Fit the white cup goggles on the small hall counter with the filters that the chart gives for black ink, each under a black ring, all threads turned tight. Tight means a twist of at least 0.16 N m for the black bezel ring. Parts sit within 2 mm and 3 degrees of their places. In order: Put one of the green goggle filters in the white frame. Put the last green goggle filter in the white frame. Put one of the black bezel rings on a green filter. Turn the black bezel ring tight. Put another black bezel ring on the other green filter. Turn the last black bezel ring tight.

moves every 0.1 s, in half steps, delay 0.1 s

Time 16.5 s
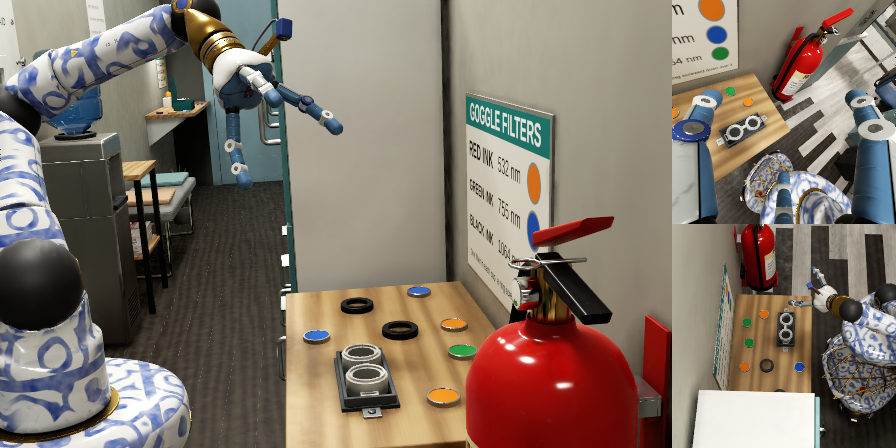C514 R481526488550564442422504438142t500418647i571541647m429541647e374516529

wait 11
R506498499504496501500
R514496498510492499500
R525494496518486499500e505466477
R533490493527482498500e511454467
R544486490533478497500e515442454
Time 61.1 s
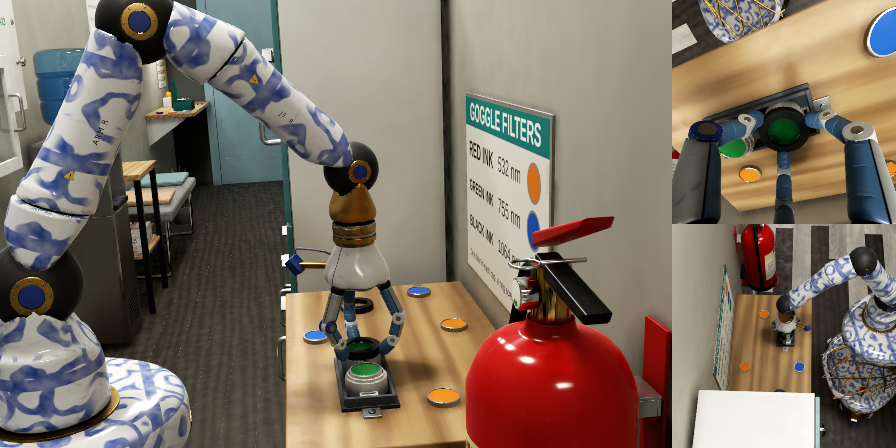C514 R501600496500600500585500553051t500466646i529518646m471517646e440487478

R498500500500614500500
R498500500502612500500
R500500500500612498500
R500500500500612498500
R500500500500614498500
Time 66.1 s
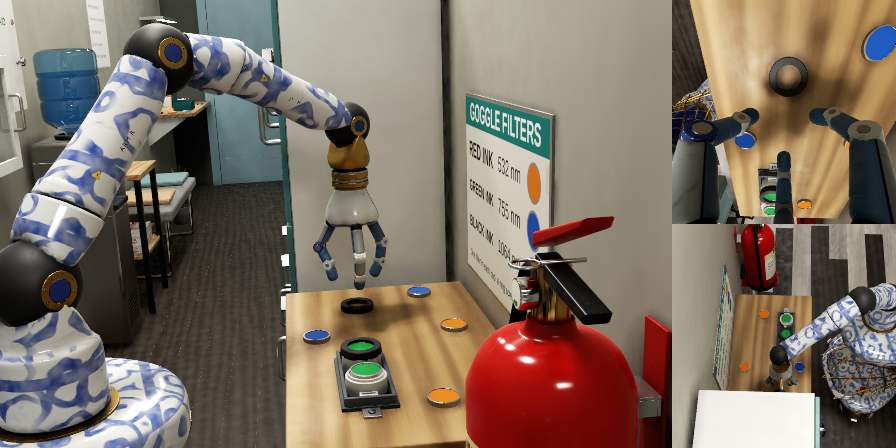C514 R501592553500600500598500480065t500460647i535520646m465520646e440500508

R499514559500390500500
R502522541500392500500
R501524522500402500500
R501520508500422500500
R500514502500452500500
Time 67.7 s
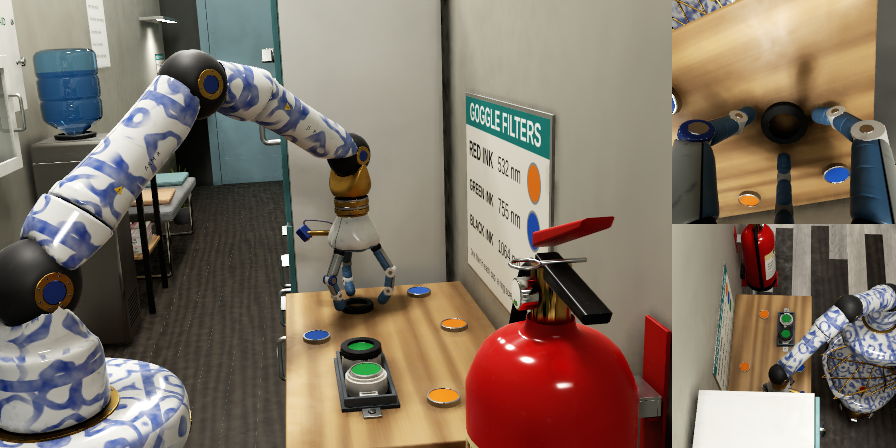C514 R502607561500600500571500571072t500456647i538522646m462522646e449508511

R500510500
hold
Ri501500501
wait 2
Rt500505500i497498501m504498500
hold
Rt500505500i496498501
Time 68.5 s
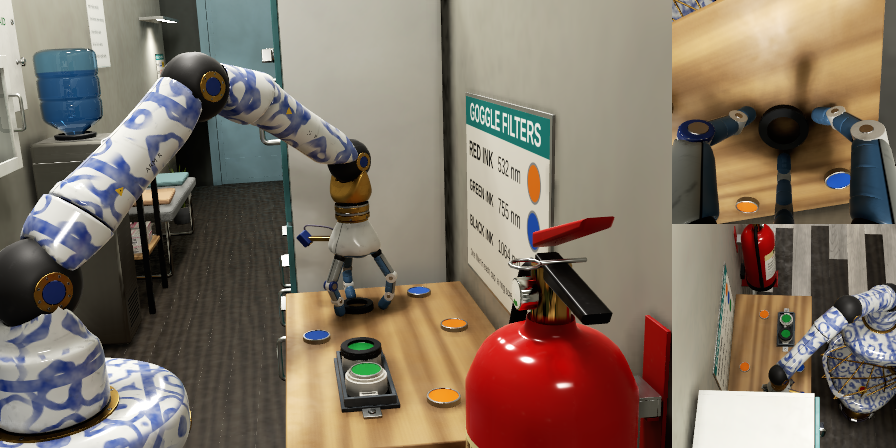C514 R502608561500600500571499571069t500458647i537522646m463521646e449509511

Rt500505500i496497500m504498500
Rt500505500m504498500
Rt500505500i496497500m504498500
Rt500505500m504498500
Rt500505500m504498500
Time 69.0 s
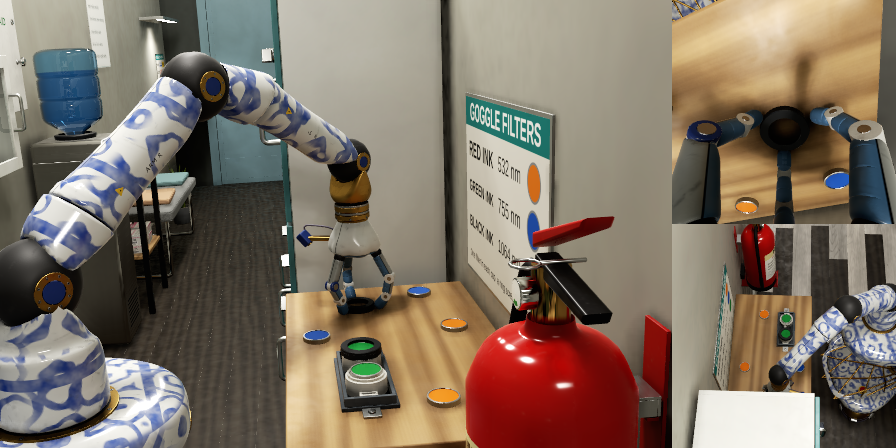C514 R502608561500600501571499571059t500465647i536521646m469518646e449509511

Rt500505500i496497500m504497500
Rt500503500i496497500m504497500
Ri499499500m501499500
Rt500507498i493496499m506496498
Rt500511496i487493496m512493495
Rt500514495i483490495m516491494
R500498498
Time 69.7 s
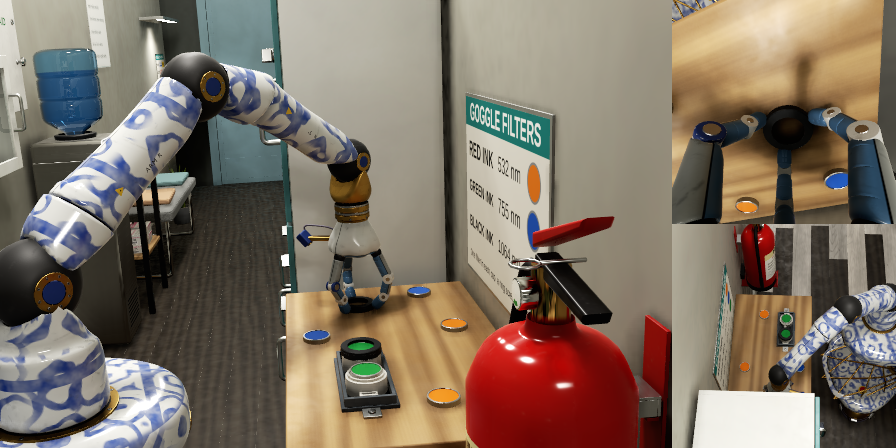C514 R502608561500600500571500571052t500470646i534519646m472517646e449509511

R500488498t500511496i484491496
R500466500
R500442500
R501422492500480500500
R500412476500448502500
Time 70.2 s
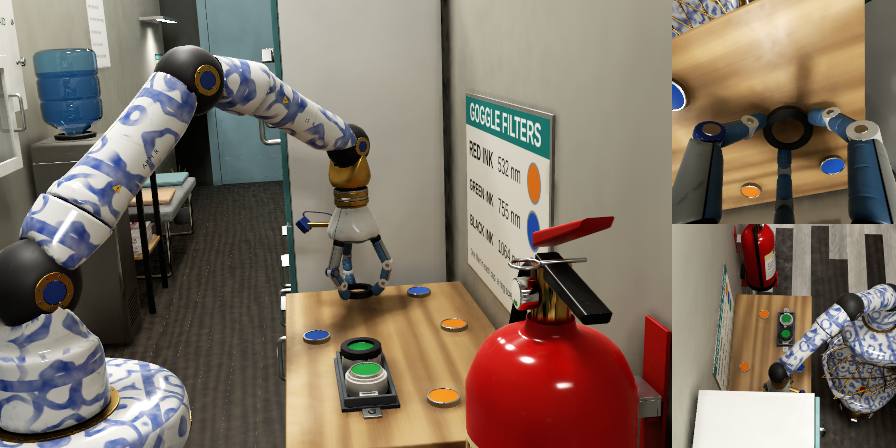C514 R502597561501600500567499574051t500470646i533519646m472517646e447505508

R499420451500424502500
R501444423498414502500
R502470403498412502500
R501488395498414502500
R500498391498414502500
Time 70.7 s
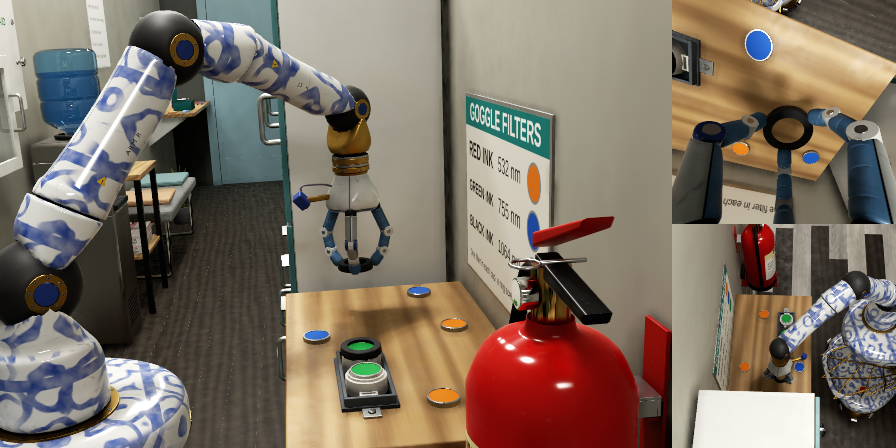C514 R502585541501600501498499600051t500470646i533519646m472517646e444493491

R500502393498414502500
R502502393498412502500
R502500391498412502500
R500500393498414502500
R500500393498412502500
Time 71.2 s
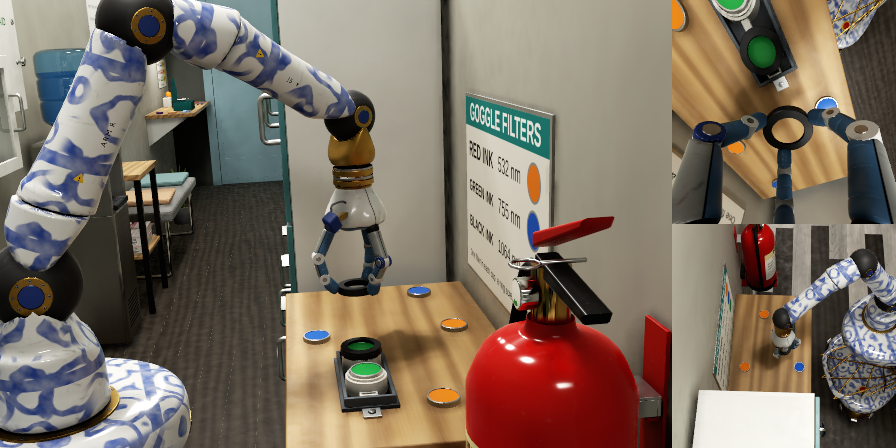C514 R502585513500600501428500569051t500470646i533519646m472517646e439487475

R500500393498412502500i484492495
R500500391498412502500
R500500407498422502500
R499502435498442502500
R500500456498456500500
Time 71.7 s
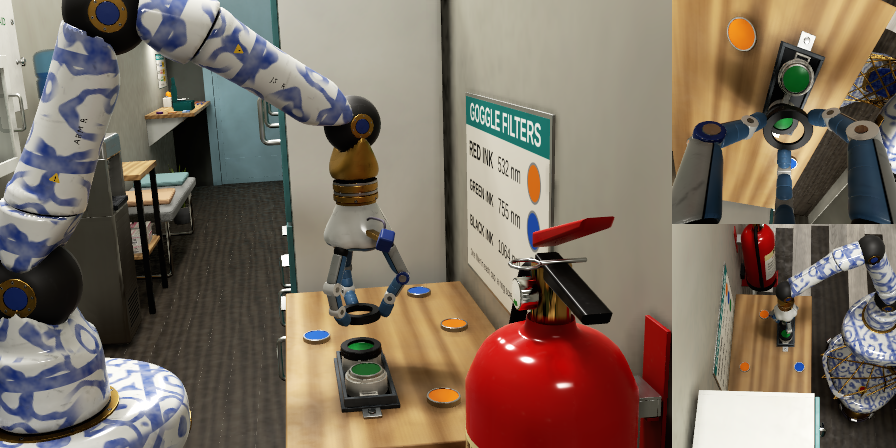C514 R502585488500600500400500506051t500470646i533519646m472517646e434484466

R501500464500462500500
R499502464500464502500e500500470
R499504467498464502500e511508437
R500502470498464500500e515516409
R502498476500472500500e513518413
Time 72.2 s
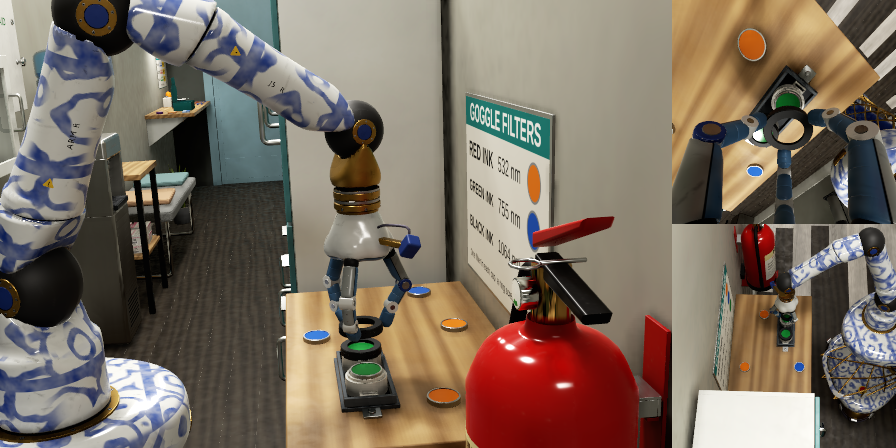C514 R502586480500600499404499473051t500470646i533519646m472517646e436485454

R502496488502486500500e508514447
Re504506476
hold
R500500500500500500500
Rm516493494
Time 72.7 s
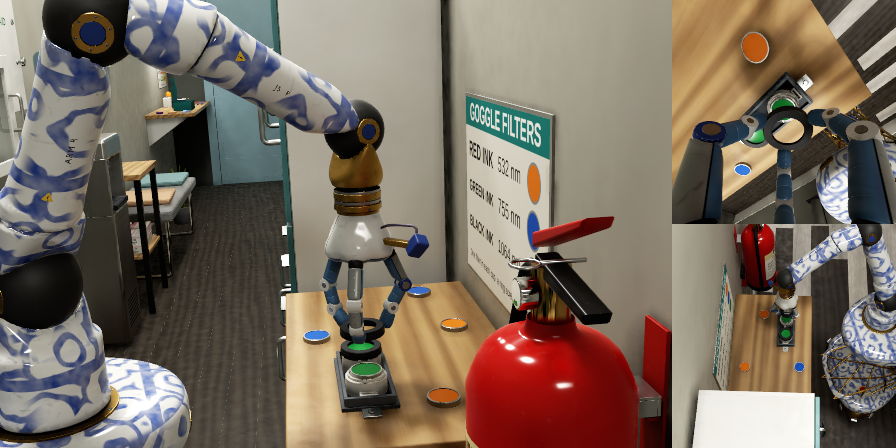C514 R502585478500600500406500467051t500470646i533519646m472517646e437487446

hold
hold
R502516502e512508488
R503532505e524518477
R505548505e533526470
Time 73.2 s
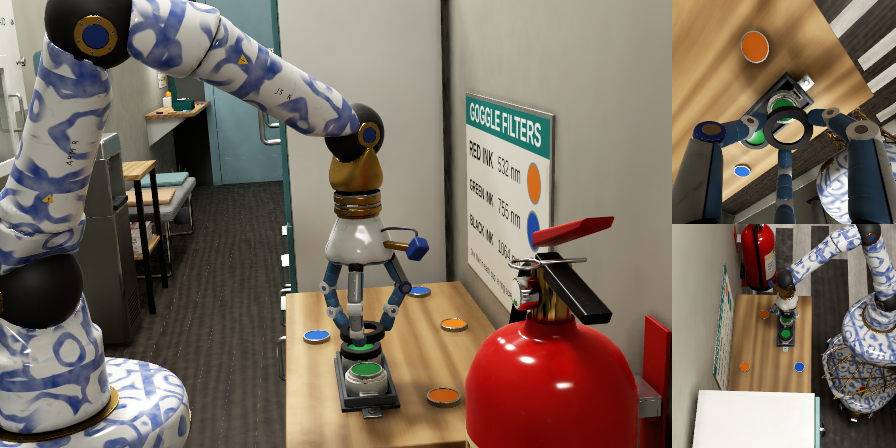C514 R503589478500600500406500467051t500470646i533519646m472517646e439489444

R503552505e535528471
R501546504e529522482
R500538502
R500526500
R500516498500506498500i483493495m515492494
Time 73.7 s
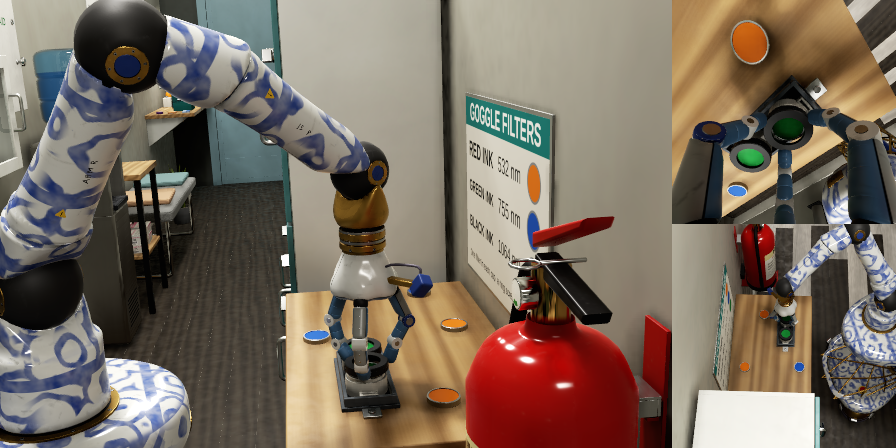C514 R503600479499600500406499467051t500470646i533519646m472517646e446494440

R501506496500544498500
R503504496500588498500
R503504494500610500500
R501504494500614500500
R501504494500616500500
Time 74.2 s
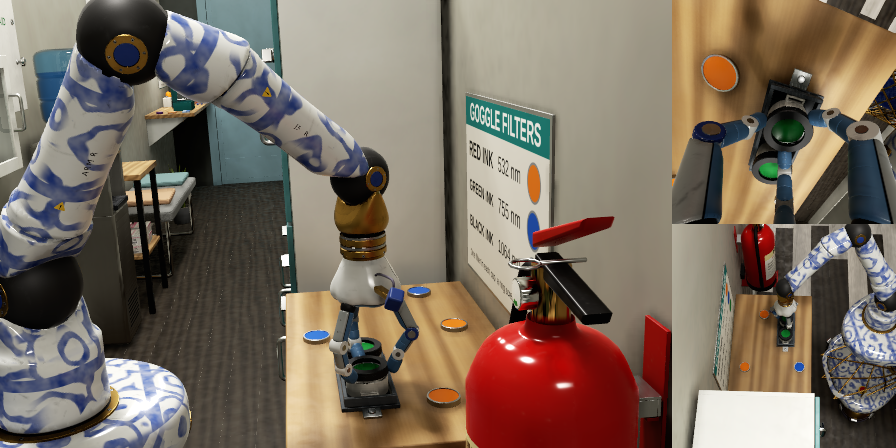C514 R504600478500600500407500536051t500470646i533519646m473518645e445491447

R499504494500616498500
R499504494498616498500
R497502493500616500500
R497502495500616500500
R497502495500616500500
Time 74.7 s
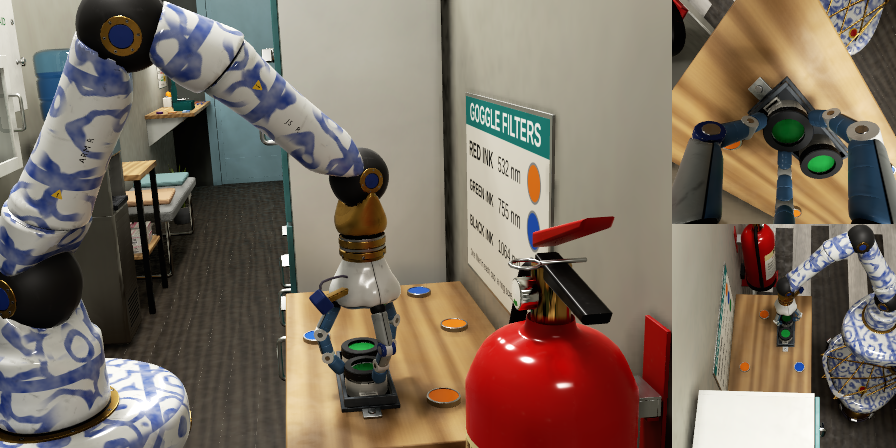C514 R503600477500600500482500598051t500470646i533520646m472517645e442489454

R496502497500616500500
R494502499500616500500
R494502499500614498500
R494502501500616498500
R496502501500614500500
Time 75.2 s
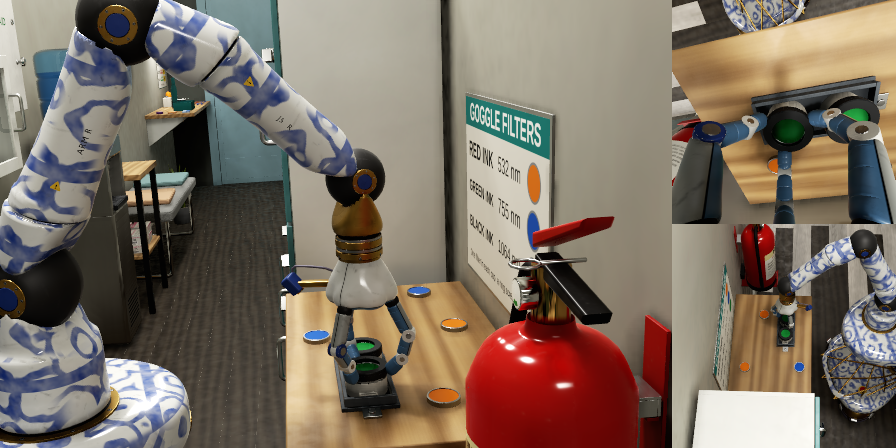C514 R502600477501600500575499566051t500470646i532520646m472517645e440487461

R495502503500614500500
R495504503500616500500
R497502504500616500500
R497502504500614500500
R499502506500616500500
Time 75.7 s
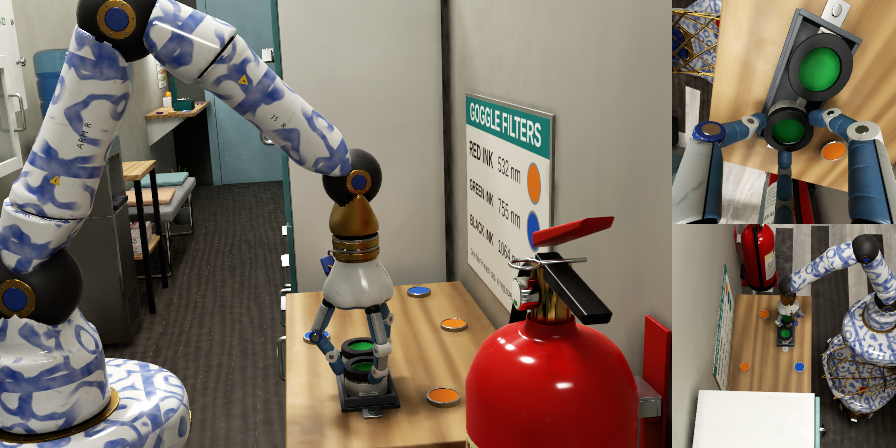C514 R501600478500600500595500470051t500470646i533520646m472517645e439486466

R499502506500614500500
R501502506500616500500
R501502504500614498500
R503502505500616498500
R503502505500616500500
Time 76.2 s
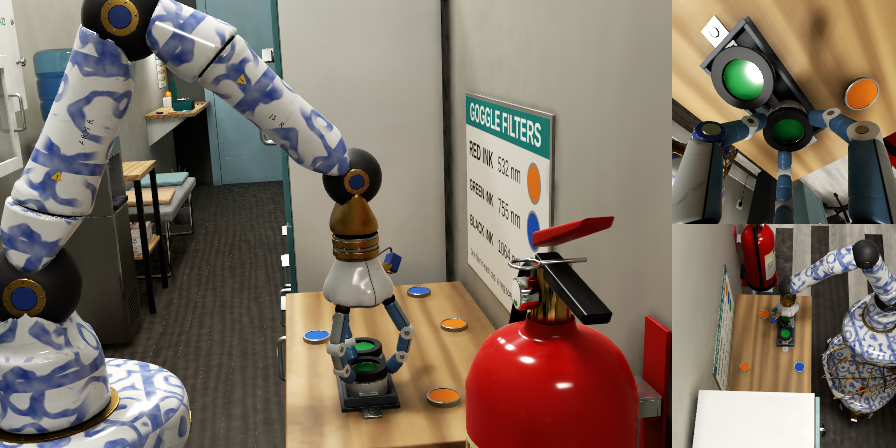C514 R501600479500600500524500403051t500470646i533520646m472517645e439486471

R506502503500616500500
R506502503500614498500
R506502501500614498500
R504502501500616500500e504502515
R504502499500614500500
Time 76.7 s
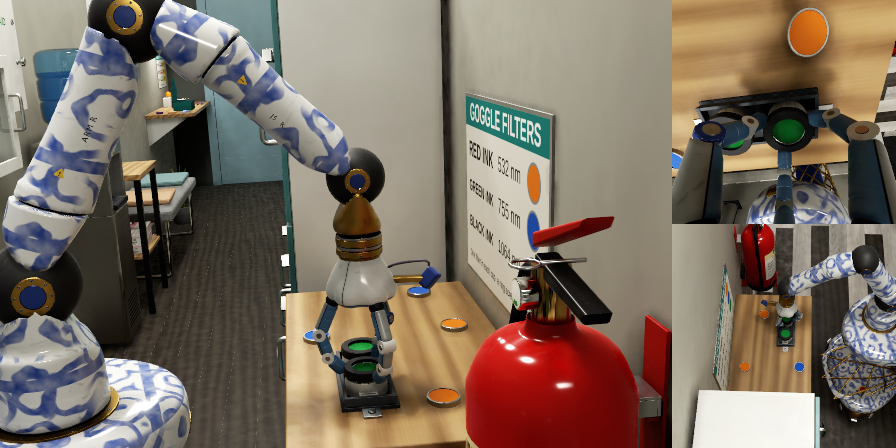C514 R503600479500600500429500430051t500470646i533520646m472517645e439487476

R504502499500614498500
R504500499500606498500e500506530
R502500498500570498500t500509498m517492495
hold
R500500500500506500500
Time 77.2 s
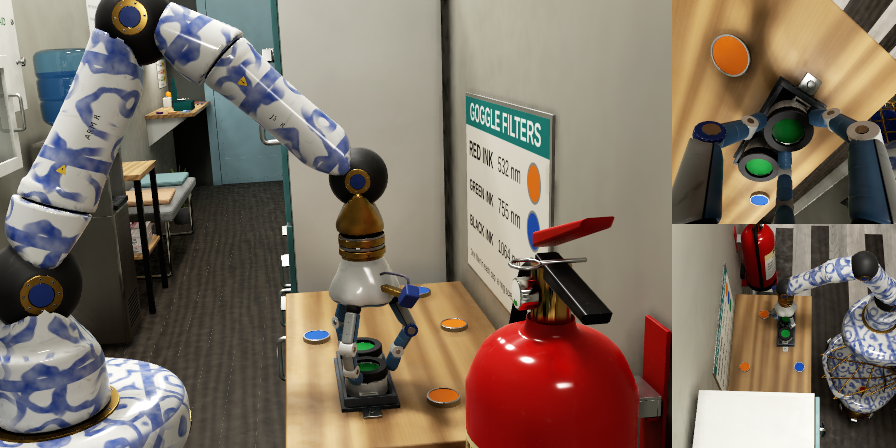C514 R503600479500600500400500493051t500470646i533520646m472517646e439488481

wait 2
Rt500508498i487494497m512494497
Rt500503499i496498499m504498499
Rt500499500i501500500m499500500
Ri501501500m499501500
Rt500498500i501501500m499501500
Rt500498500i502501500m498501500
Rt500493500i504503500m496502500
Rt500492500i504502500m495502500
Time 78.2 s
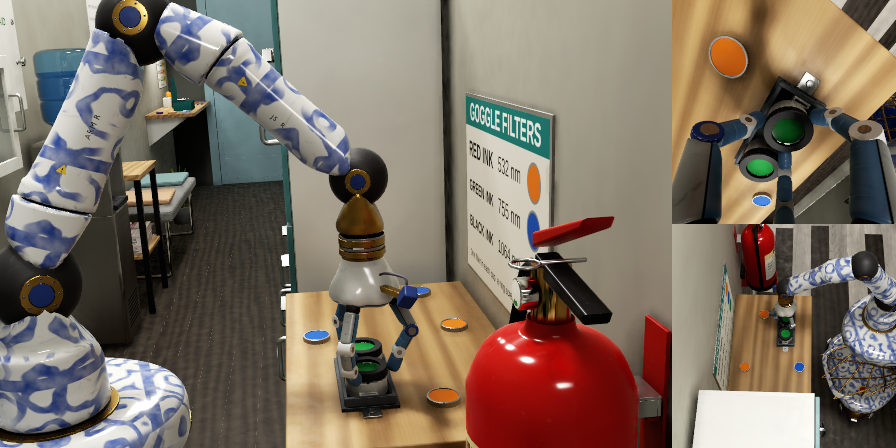C514 R503601479500600500400500494059t500466647i536521646m469519646e439488481

Rt500494500
Ri500499501
R500498500500498500500i498498501
R496486497500490500500i497498501
R493474495500476500500i497498500
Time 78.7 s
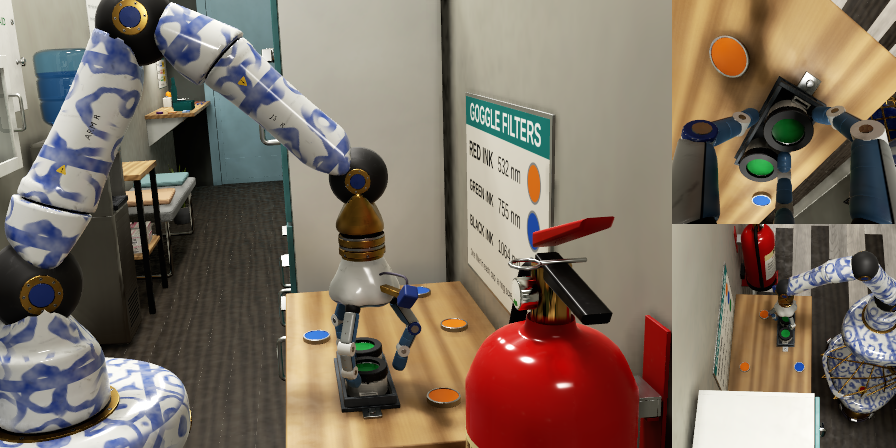C514 R503600479500600500400500491066t500460647i537521647m465521646e438487480

R493478495500440500500
R496492497500404502500
R500500500500386502500
R500500500500382502500
R500500498500382500500
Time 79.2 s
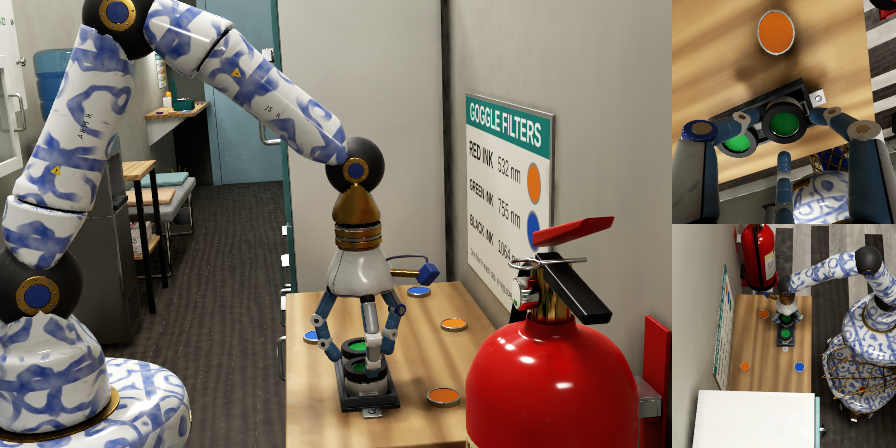C514 R502597478500600500438500422065t500460647i535520647m465520646e437486476

R500500498500382500500
R500500500500382502500
R500500500500382502500
R500500500500384500500
R500500500500384500500
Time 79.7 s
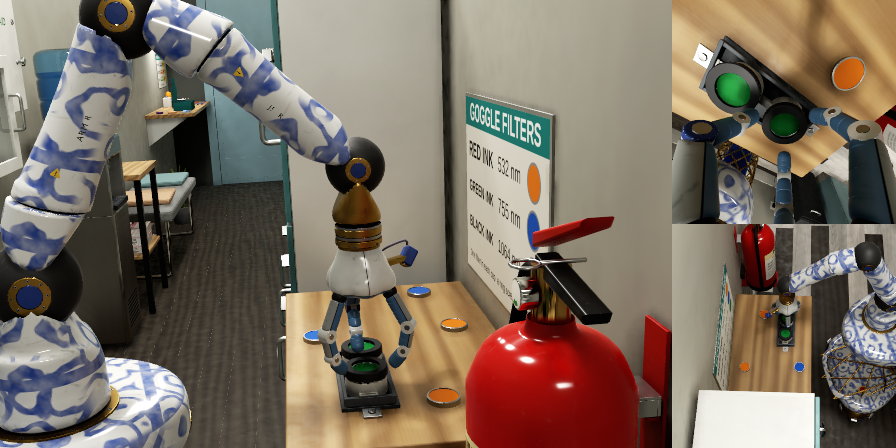C514 R502597478500600500539500408065t500460647i535520647m465520646e437486472

R500498500500382502500
R500500500500382502500
R500500500500384502500
R500500500500384502500
R500500500500382502500
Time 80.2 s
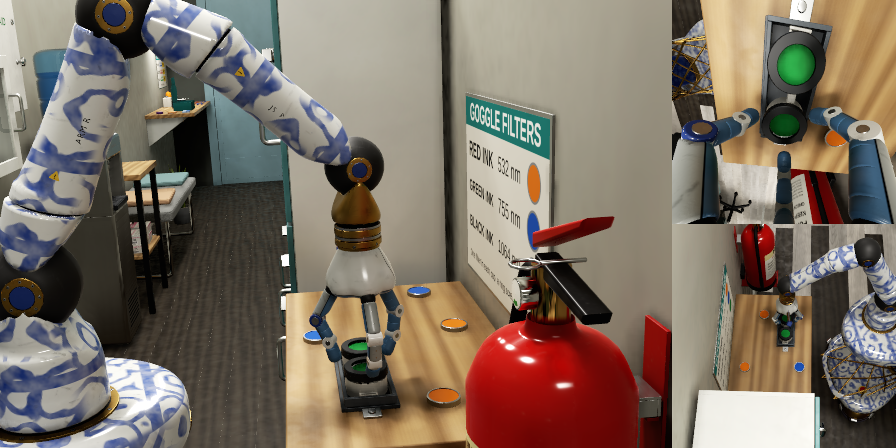C514 R502597478500600500599500489065t500460647i535520647m465520646e438486468

R500500498500382500500
R500500500500382500500
R500500500500382502500
R500500500500382502500
R500500500500382502500
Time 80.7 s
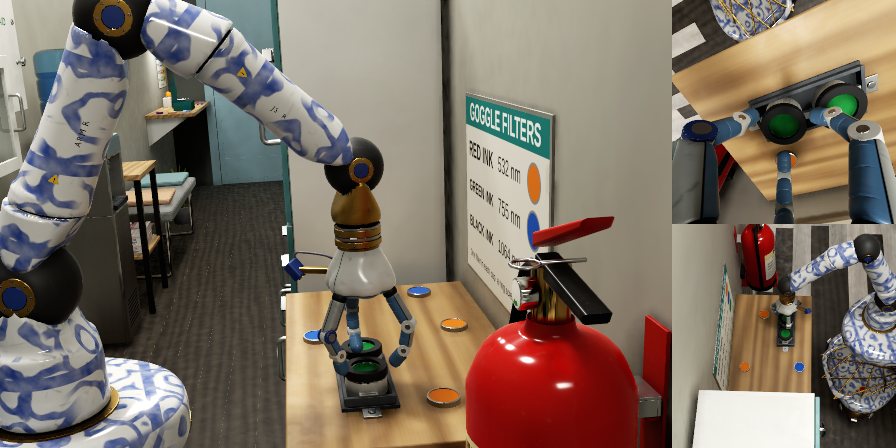C514 R502597478500600500558500582065t500460647i535520647m465520646e438486464

R500500500500382502500
R500500500500384502500
R500500500500384500500
R500500500500382500500
R500500500500382500500
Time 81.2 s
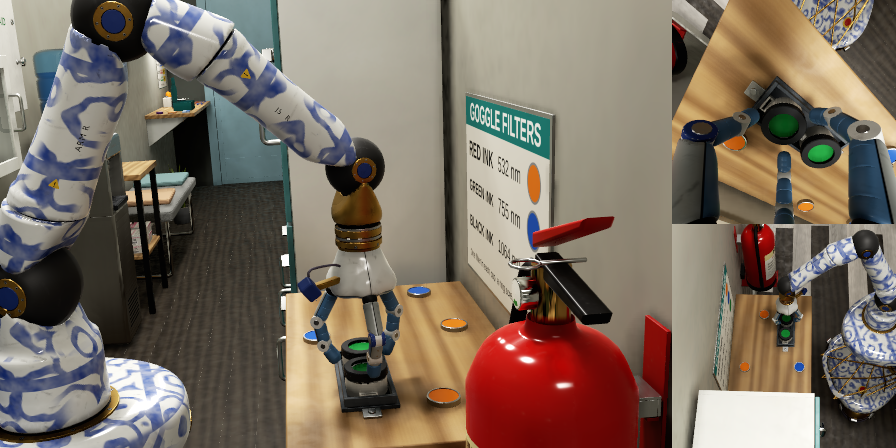C514 R502597478500600500456500590065t500460647i535520647m465520646e439486459

R500500500500384502500e504506472
R500500500500384502500
R500500500500382500500
R500498500500384500500
R500502500500388500500e509508465
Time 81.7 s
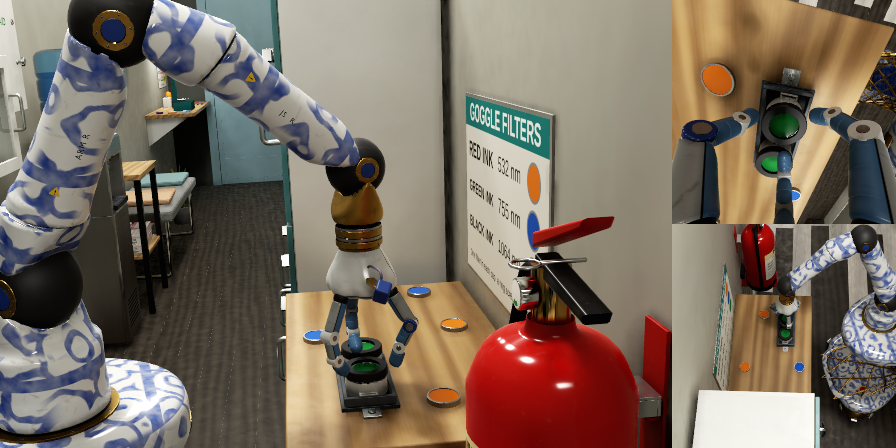C514 R502597478500600500400500506065t500460647i535520647m465520646e440488453

R500514500500418500500e516516460
R500522498500456500500e519518464
R500516500500484500500
hold
R498502500500500500500
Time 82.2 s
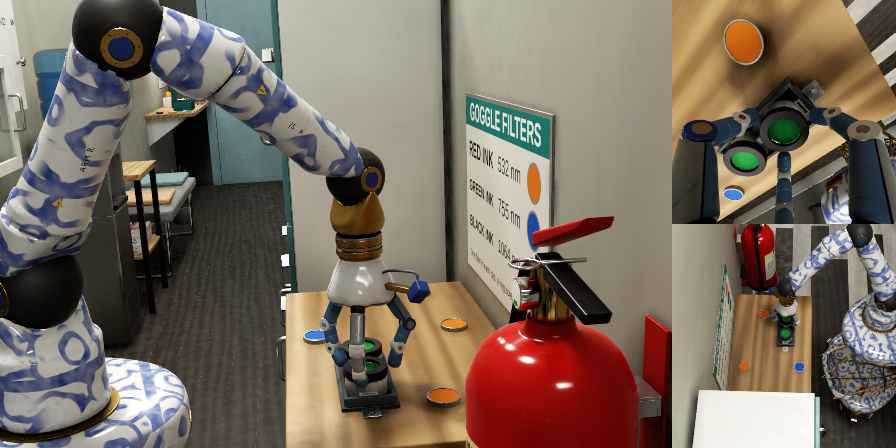C514 R502600478500600500406500466065t500460647i535520647m465520646e444491446

R500500500
R500500500
hold
Rt500503500i498499500m502499500
Rt500505500i496498500m504498500
Ri496498500
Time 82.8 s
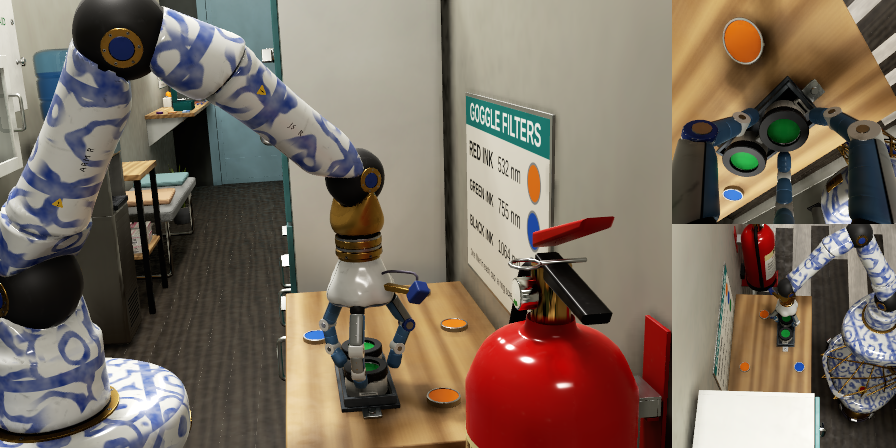C514 R502600478500600500406500466063t500461647i535520647m466520646e444491446

Rt500505500i496498500m503498500
Rt500502500i496497500m503498500
Rt500499500i496497500m503498501
Rt500499500i500500499m503498501
Rt500504499i496498499m503498499
Rt500512497i489494496m510494496
Rt500517495i481489493m517490493
R500500500500506500500t500517494i480488492m518489492
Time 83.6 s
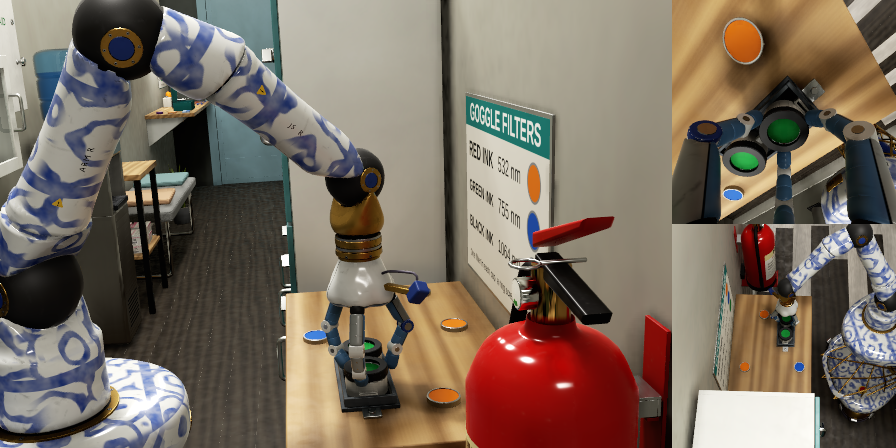C514 R502600478500600500406500467053t500466646i530518646m471517646e444491446

R500500500500544500500t500516495m518490493
R500500500500588500500
R500500500500608500500
R500500500500614498500
R500500500500614498500
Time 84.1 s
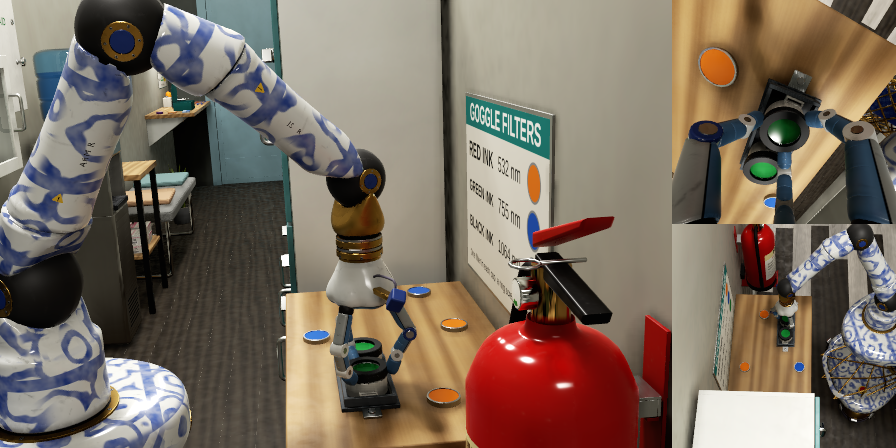C514 R502600478500600500404500527051t500466646i530517646m473518646e443489452

R500502500500614500500m512484494
R498502498500614500500i478492493m509481495
R498502498498614500500
R500500500498614500500i480490493m514486494
R502500500500614500500i484488494m517488493
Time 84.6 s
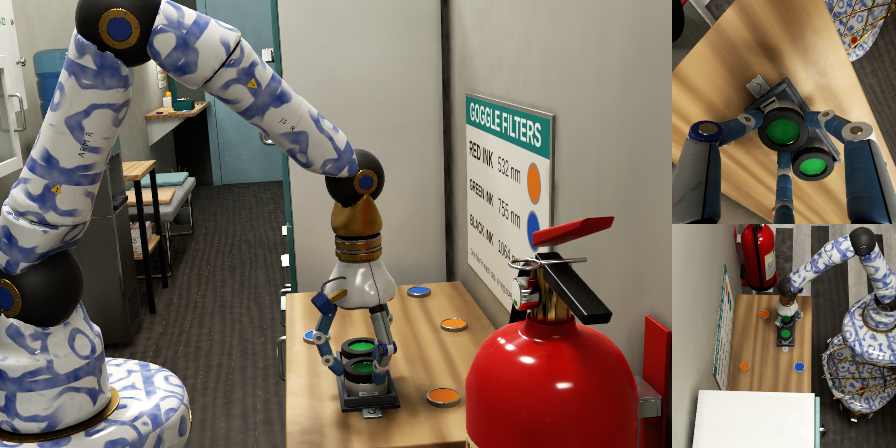C514 R502600478500600500473500596051t500466647i527518646m470516646e441487459

R500500500500614500500
R500502500500614500500
R500502500500612500500
R500500500500614500500
R498500500500614500500
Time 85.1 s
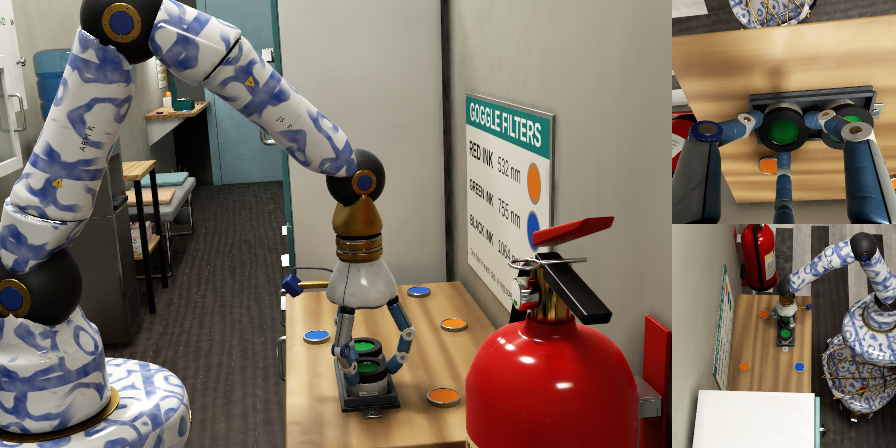C514 R502600478500600500568500573051t500466647i529516646m471517646e441487464

R500502500500614498500i480494493
R500502500498614500500i478500494m517485492
R500502500498614500500i477503494m517484492
R500502500498614500500i478498493m517485492
R500500498500614500500
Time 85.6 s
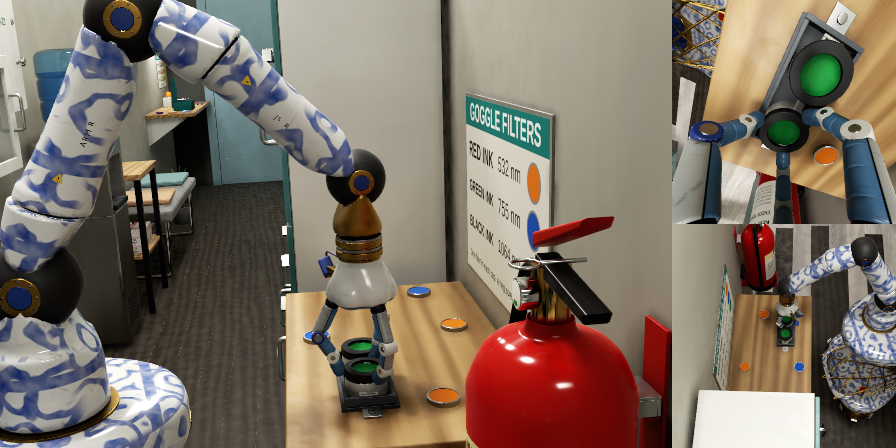C514 R502601478500600500598500479051t500467646i529515646m468515646e440487469

R500500498500614500500i481493493m520489492
R498500498500616500500
R498500498498612500500m522490492
R498500498498614500500
R498500498500614498500
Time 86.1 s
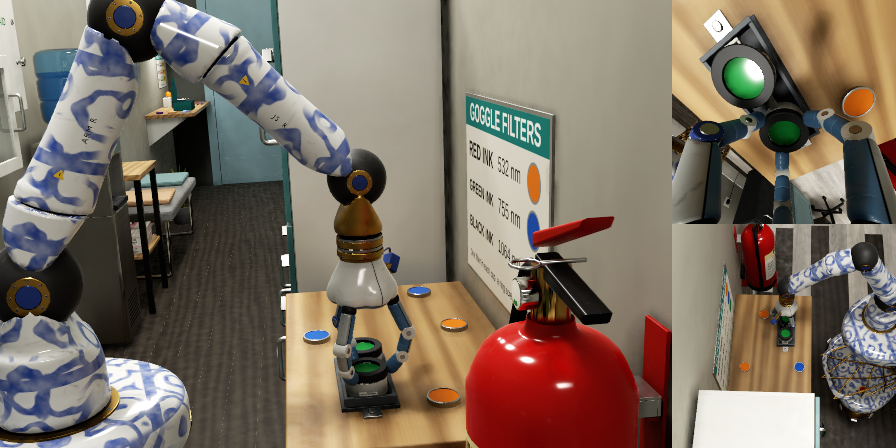C514 R503601478500600500533500406051t500468646i529515646m468516646e440487474

R496500497500612498500e497500510
R496500499500614500500i479495493
R496502499500612500500
R496502499500614500500
R496500499500614500500
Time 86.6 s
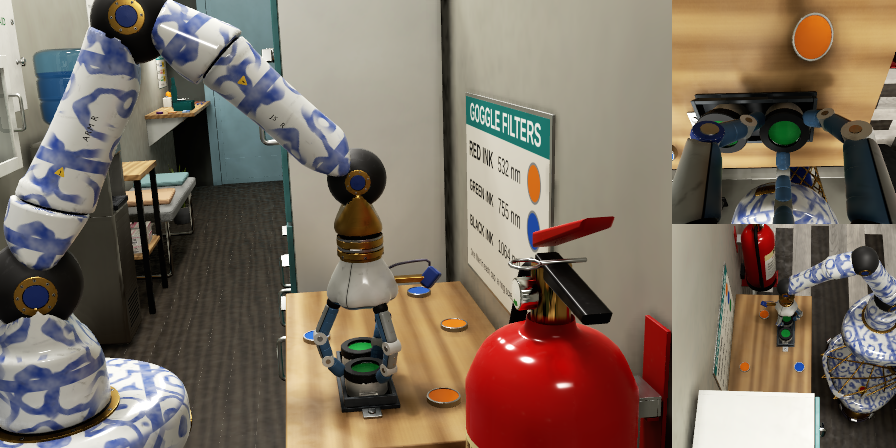C514 R503601478500600500437500423051t500468646i530515646m469517646e439487478

R496500499500614500500i477497493
R496502501500606500500
R498500502500570500500i476499492m516482492
R500500502500530500500i477497493m512478493
Ri480492493m508477494
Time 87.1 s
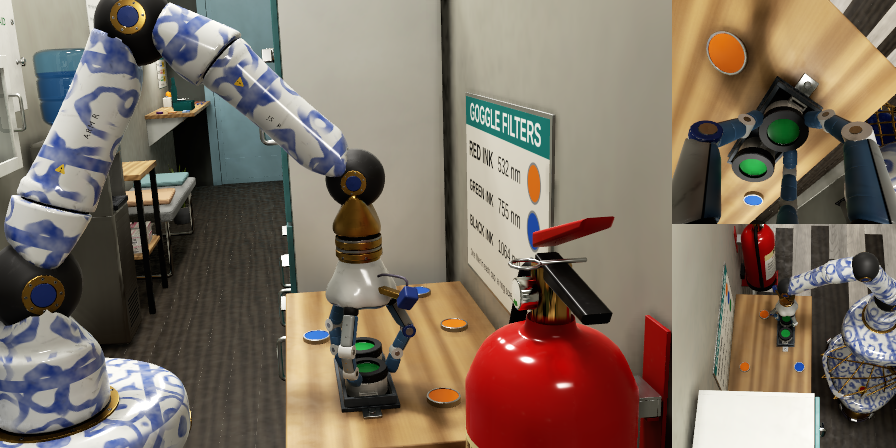C514 R502601478500600500400500492051t500465647i528519646m476522645e438488482

hold
Rt500513496i484493495m510490496
Rt500504499i494498499m504498499
Rt500499500i500501500m501502500
Rt500498500i501501500m500502500
Rt500498500i501501500m500501500
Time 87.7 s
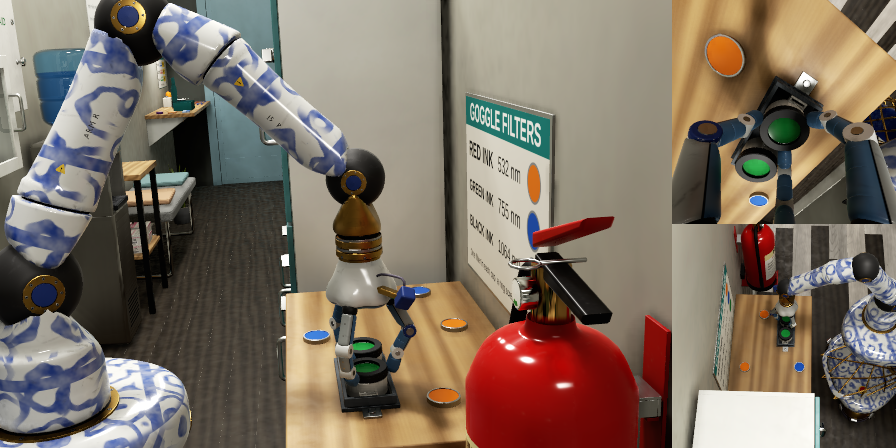C514 R502601478500600500400500493054t500464647i530520647m471518646e438488482

Rt500498500i502501500m499501500
Rt500496500i504502500m496502500
Rt500497500i504501500m494502500
Ri503500500
Ri502499500
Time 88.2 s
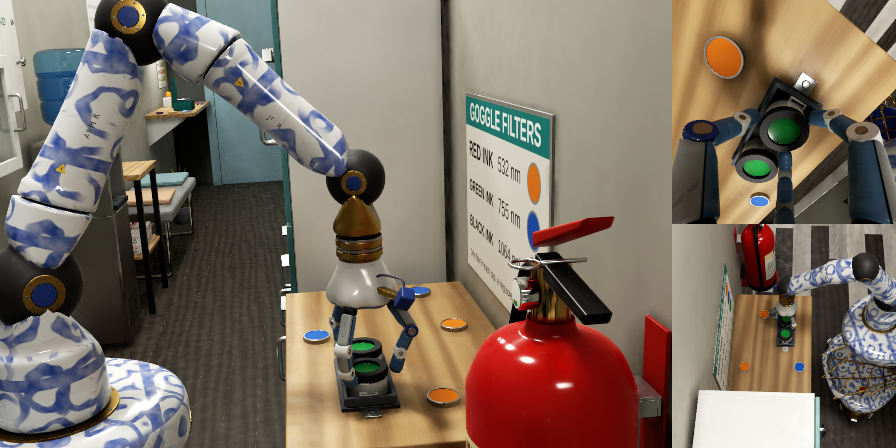C514 R502601478500600500400500494064t500460647i534522647m466521646e438488482

R500498500m499500501
R498486500e491498509
R498470500500496498500e479492507
R498446500500480488500m500499500
R496426499501464478500
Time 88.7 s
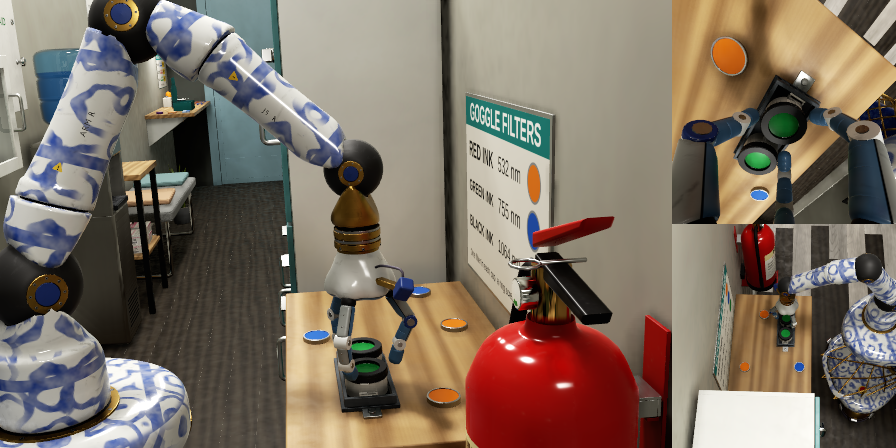C514 R502595478504600500401504488065t500460647i535521647m465521647e433485482

R484414498500454472500
R476412496496452469500
R470424496494454471500
R468438495492454471500
R474458498488454470500
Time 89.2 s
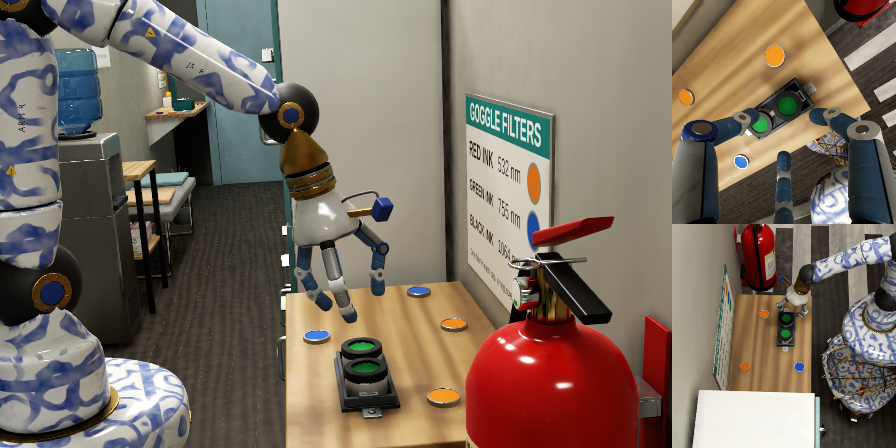C514 R497574477530595504419528449065t500460647i535521647m465520647e407478461

R482474499488458472500
R492488501491474480500
R496496499497490493500
R500500500
hold
